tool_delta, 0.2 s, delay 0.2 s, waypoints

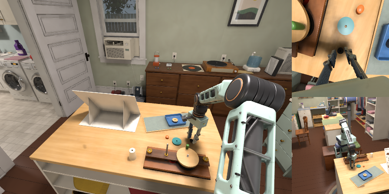R 285 645 578, -1 100 0, -44 0 90, 34. Base. Camera 685, 0 52 85, 100 0 0

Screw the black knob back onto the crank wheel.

R500501514500500500500 B500500500
